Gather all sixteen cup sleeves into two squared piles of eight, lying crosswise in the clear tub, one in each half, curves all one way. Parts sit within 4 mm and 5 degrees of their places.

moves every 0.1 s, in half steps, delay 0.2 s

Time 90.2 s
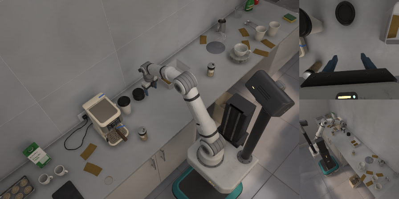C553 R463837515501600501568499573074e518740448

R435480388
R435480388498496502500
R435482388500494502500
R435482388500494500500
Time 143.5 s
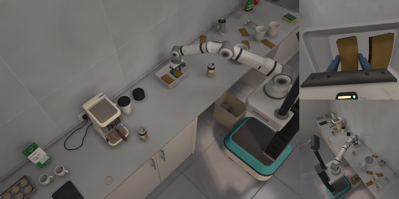C553 R516879596500600500424500435058e598793561

R500498500
hold
R500500500500500500510
R500500500500500500507
hold
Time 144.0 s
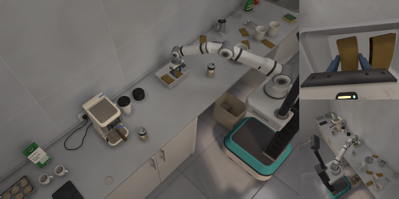C553 R516879596500600500424500435058e598793561

hold
R500494500500500500506
R500472500
R502444500
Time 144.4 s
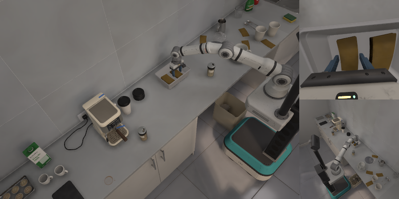C553 R516879596500600500424500435065e598793561

R506412503500502500500
R513396506500508498500
R536402516500522498500
R563422528500538500500
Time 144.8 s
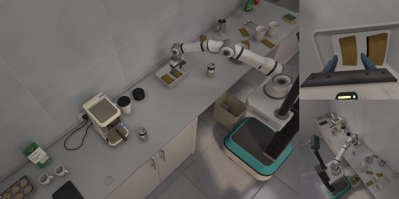C553 R516866596500600500424500435074e600785560

R592450541500552500500
R611472549500562500500
R619492552500572498500
R619502550500578498500
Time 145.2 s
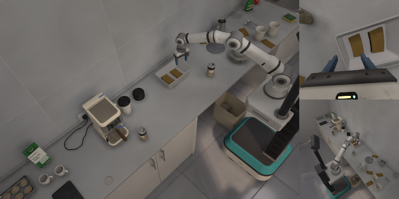C553 R531852603500600500408500461074e613767563

R613508549500580498500
R607508549500580500500
R603508546500580500500
R602506544500580498500
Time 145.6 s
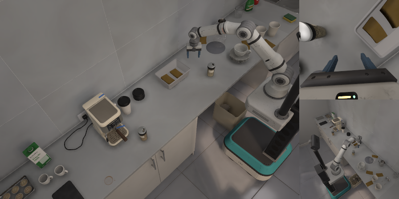C553 R555852615500600500401500517074e627755566

R598506544500580498500
R596508543500580498500
R594508541500580498500
R594506541500580500500
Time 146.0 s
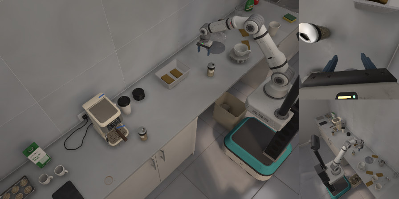C553 R576854624500600500428500569074e637749570

R594506541500580500500
R594506541500580498500
R592506541500580498500
R592508541500582498500
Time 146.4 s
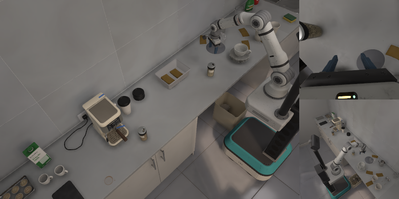C553 R596856633499600500479500598074e647746573

R596506543500582500500
R598506544500580500500
R600506544500580498500
R602508544500580498500
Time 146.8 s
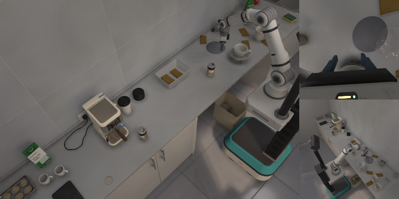C553 R616857643499600500537500593074e656745577

R605510547500580498500
R611510549500580500500
R615510552500578500500
R617512552500574498500
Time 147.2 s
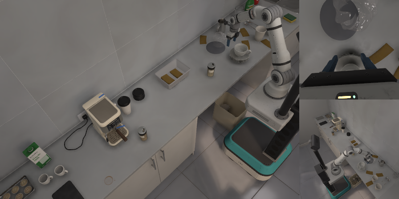C553 R638859653500600500583500556074e665746583

R615518552500566498500
R605524549500556498500
R578530535500540500500
R548532520500526500500
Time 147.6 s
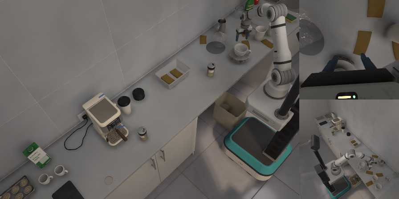C553 R662862664500600500600500508074e676750590

R521526509502514498500
R506518503502508498500
R500510500
hold
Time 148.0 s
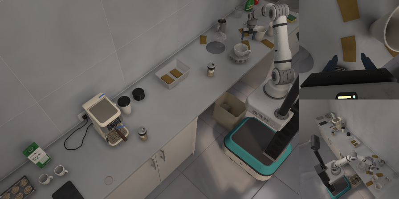C553 R671868668500600500599500490074e678753594

hold
hold
R498522498
R498544498498498500500
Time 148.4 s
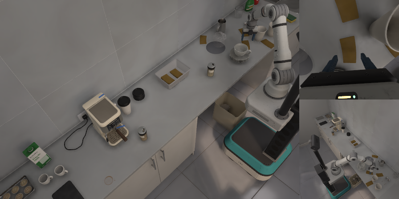C553 R671869668500600501599500489074e678753594

R498554498
R500550498
R500538498
R500528500500500500460
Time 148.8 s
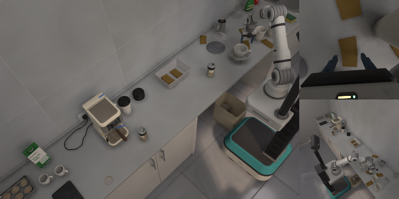C553 R671879667500600499599500490074e678758599

R500516500502500500460
R500510500500500500460
R502504500500500500460
R500506500500500500490
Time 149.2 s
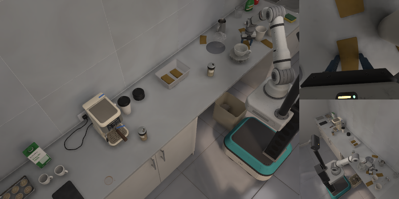C553 R671883667500600500599500490059e677760601

R500506500500500500490
R500506500500500500490
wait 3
R500476500
R496444500500496500500
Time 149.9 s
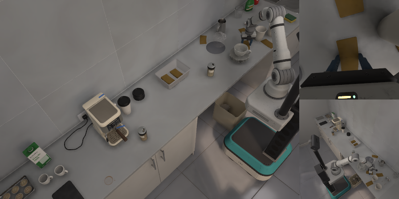C553 R671883667500600500599500490058e677760600

R482408502500482500500
R463392504500464500500
R437398503498444500500
R416414494498430500500
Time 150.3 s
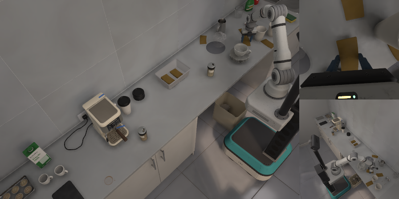C553 R667866668500600501600500503058e676753593

R403434487500422500500
R400450478500420502500
R397464470500420502500
R394474463500420502500
